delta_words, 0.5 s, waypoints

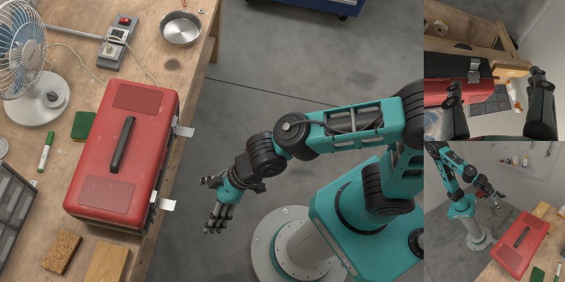R 21 932 266, -50 84 -22, 20 -14 -97, 106, tips 0 -64 122, 19 62 123, 0 62 123, -19 62 123. Camera 1152, 3 91 42, 100 -3 0

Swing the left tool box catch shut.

R left 22 down 52 near 27 tipnear 9 cw 9 tipleft 12
